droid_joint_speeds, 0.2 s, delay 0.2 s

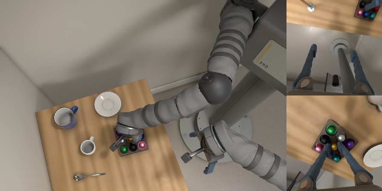R joints 105 -22 140 81 48 59 110, 594 -285 33, 0 0 -100, 20 -98 0, 24. L joints 96 14 -88 93 134 -114 87, 491 -24 229, 0 0 -100, -51 -86 0, 124. Camera 757 -86 1228, -27 -23 -94, -66 75 1

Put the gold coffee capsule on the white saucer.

[0.14, -0.04, -0.02, 0.09, -0.08, 0.10, -0.04, 0.84, 0.00, 0.00, 0.00, 0.00, 0.00, 0.00, 0.00, 0.00]
